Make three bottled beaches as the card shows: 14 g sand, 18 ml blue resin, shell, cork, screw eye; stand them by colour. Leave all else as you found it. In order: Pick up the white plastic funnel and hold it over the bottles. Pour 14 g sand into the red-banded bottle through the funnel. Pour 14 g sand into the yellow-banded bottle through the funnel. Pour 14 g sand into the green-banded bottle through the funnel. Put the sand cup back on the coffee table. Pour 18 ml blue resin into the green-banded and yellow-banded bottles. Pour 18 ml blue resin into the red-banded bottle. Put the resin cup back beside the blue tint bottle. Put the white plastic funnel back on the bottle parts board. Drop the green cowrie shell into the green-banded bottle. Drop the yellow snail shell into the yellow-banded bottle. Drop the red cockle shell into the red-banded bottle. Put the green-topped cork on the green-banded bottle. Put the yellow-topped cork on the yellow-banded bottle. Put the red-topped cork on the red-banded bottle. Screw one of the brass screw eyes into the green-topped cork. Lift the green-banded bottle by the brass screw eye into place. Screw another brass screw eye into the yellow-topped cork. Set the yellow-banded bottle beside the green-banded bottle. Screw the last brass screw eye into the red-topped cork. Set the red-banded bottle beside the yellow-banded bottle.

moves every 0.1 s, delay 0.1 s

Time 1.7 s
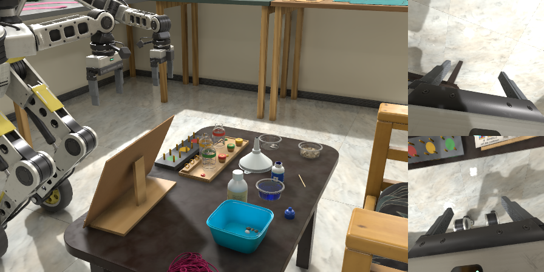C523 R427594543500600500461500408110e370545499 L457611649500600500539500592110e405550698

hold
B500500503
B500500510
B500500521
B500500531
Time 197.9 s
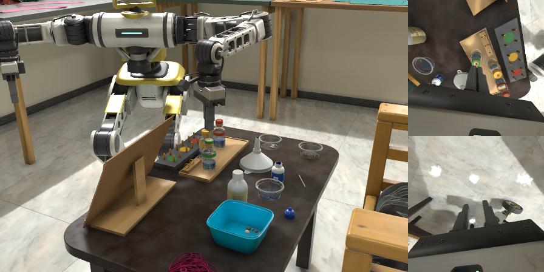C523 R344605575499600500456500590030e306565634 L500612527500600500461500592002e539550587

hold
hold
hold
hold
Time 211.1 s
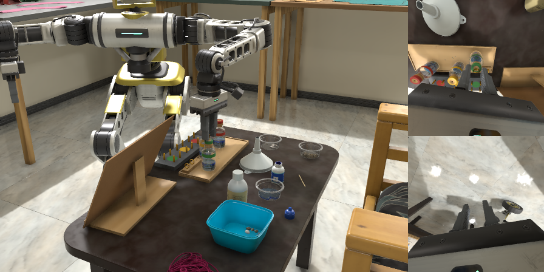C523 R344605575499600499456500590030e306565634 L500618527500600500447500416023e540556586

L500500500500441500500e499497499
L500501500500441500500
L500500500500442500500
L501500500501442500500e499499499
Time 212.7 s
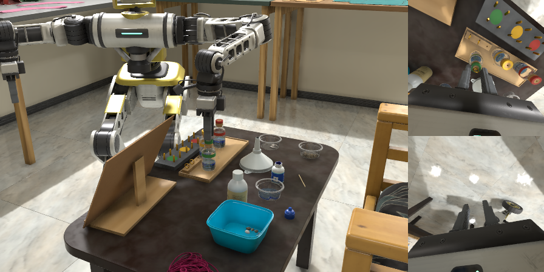C523 R344605575499600500456500590030e306565634 L500618527499600500511500599023e539552586

L500501500500444500500
L500500500500464499500
L500500500500487500477
L500500500500498500500
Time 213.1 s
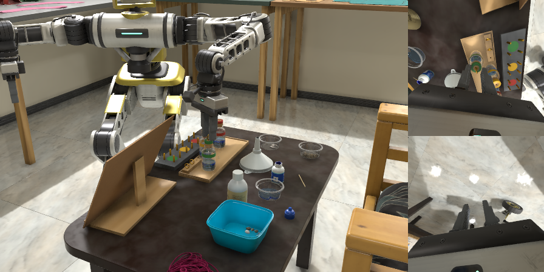C523 R344605575499600499456500590030e306565634 L500618527500600501440499580023e539552586

hold
hold
L500501500500503500500
L500502500500523500500
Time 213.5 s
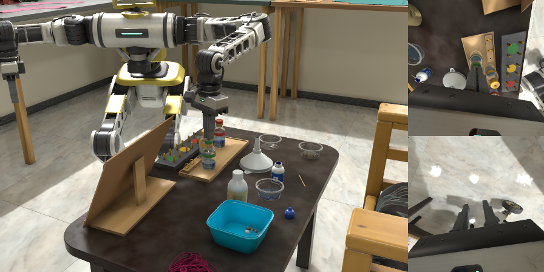C523 R344605575499600499456500590030e306565634 L500618527500600500438499578002e539552586

L500504500500546500500
L500505500500556500500e500502500
L500505501500559500500e500501500
L500505501500560500500e501504500
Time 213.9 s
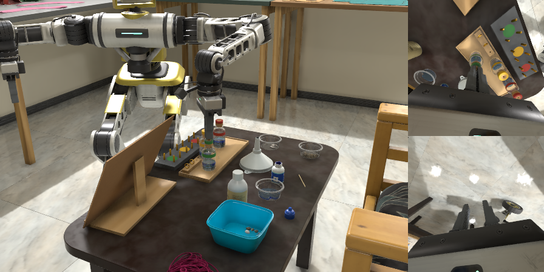C523 R344605575499600499456500590030e306565634 L500618527500600500490500599002e539552586

L501505500500559500500e501505500
L501505500500559500500e500504499
L501505500500560500500e501503501
L500505501500560500500e501502501
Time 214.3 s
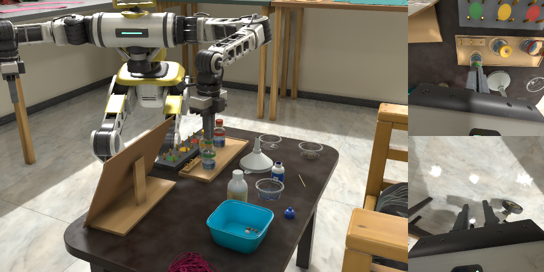C523 R344605575499600499456500590030e306565634 L500618527500600500572500570002e539553586

L500505501500556500500e500504499
L501505500501537500500e500502500
L501505500501514500500e499501499
hold
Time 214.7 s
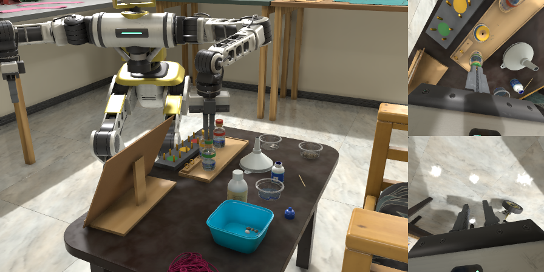C523 R344605575499600499456500590030e306565634 L500618527500600500600500501002e539554586

hold
hold
L500505501500525500500
L500505501500550500500
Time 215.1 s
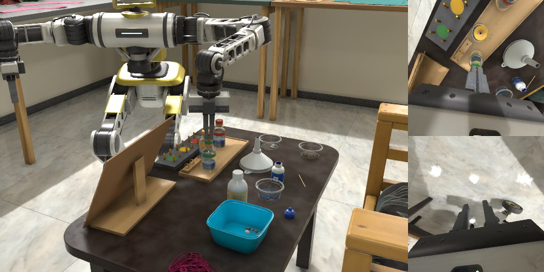C523 R344605575499600499456500590030e306565634 L500618527500600500600500499002e539554586

L501505500500558500500
L501505500500559500500e500501500
L500505501500560500500
L500505501500560500500
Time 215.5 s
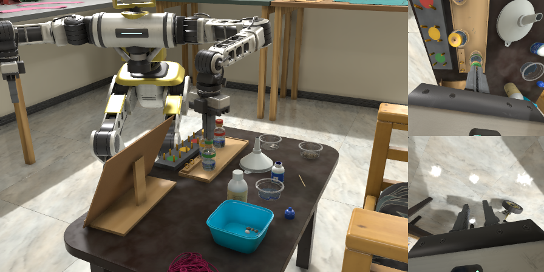C523 R344605575499600499456500590030e306565634 L500618527500600500568500427002e539555586

L501505500500559500500
L501505500500559500500e500500500
L500505501500559500500
L500505501500560500500
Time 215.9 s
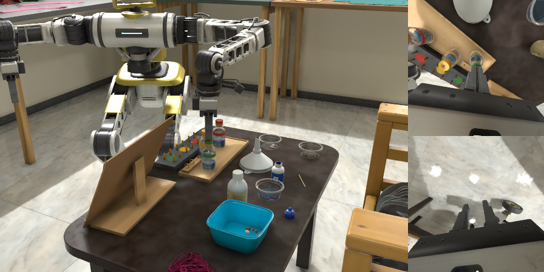C523 R344605575499600499456500590030e306565634 L500618527500600500485500401002e539555586

L501505500500560500500
L501504500501559500500e499502499
L501505501501559500500
L500505501500559500500
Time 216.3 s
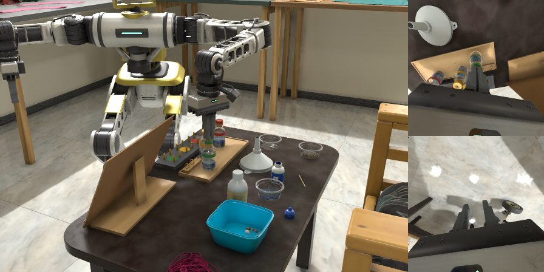C523 R344605575499600499456500590030e306565634 L500619527500600500413500451002e539556586

L500504501500559500500e501501501
L501504500500556500500
L501502500500535501500
L501500501501512500521
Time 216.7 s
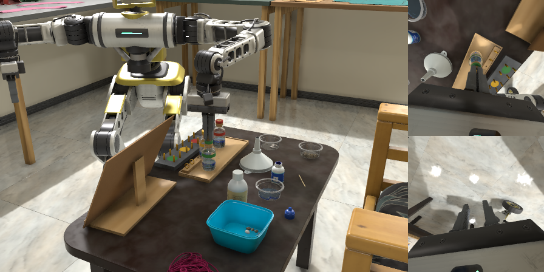C523 R344605575499600499456500590030e306565634 L500619527500600500406500535002e540557586

hold
hold
hold
L500500499499497500500
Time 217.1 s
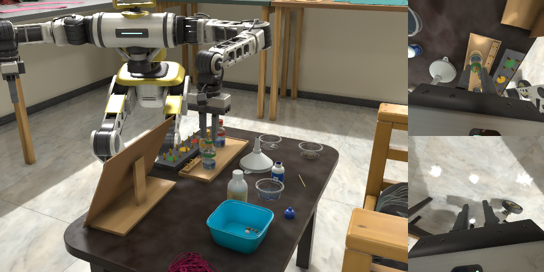C523 R344605575499600500456500590030e306565634 L500619527500600501411500545023e540557586

L500500500500479500500
L500500500500459500500e499497499
L499500500500451500500
L499500500500450500500
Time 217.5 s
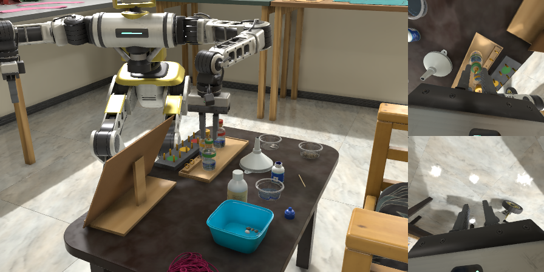C523 R344605575499600499456500590030e306565634 L500619527500600501401500514023e540557586

L500501500500450500500
L501500500500449500500e499497499
L500500500500449500500
L500499500500450500500
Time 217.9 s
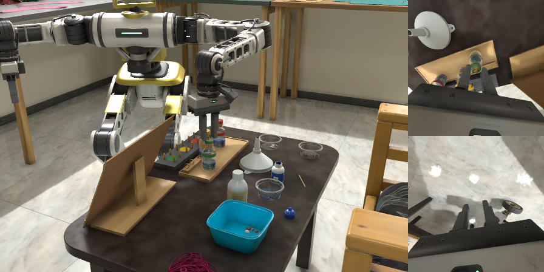C523 R344605575499600500456500590030e306565634 L500619527500600500419500441023e540556586

L500500500501450500500e500497501
L500500500501449500500
L500500500500450500500
L500500500500450500500
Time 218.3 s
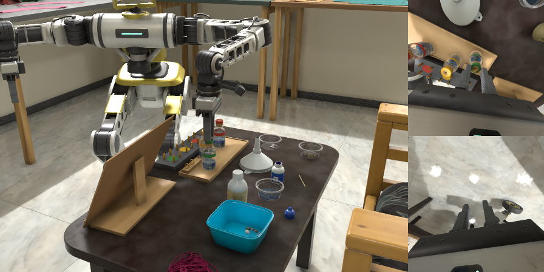C523 R344605575499600500456500590030e306565634 L500618527500600501483501401023e539555586

L500500500500449500500e500498500
L500500500500453500500
L500500500500471500500
L500501500501490500477
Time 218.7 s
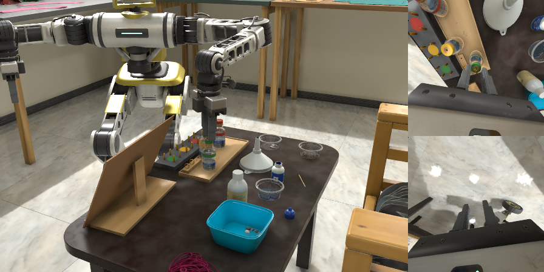C523 R344605575499600499456500590030e306565634 L500618527499600500555500416023e540555586

hold
L500500500
hold
L500500500500504500500
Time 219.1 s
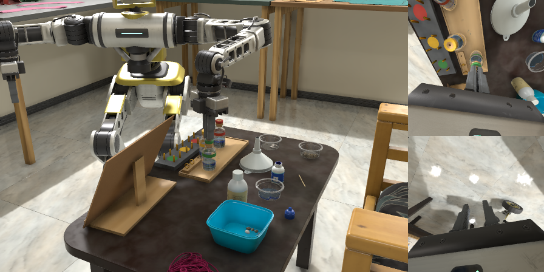C523 R344605575499600500456500590030e306565634 L500619527499600501562501422002e539555586

L500502500499520500500
L500504500499536500500e500499500
L500504501500544500500
L500504501500546500500
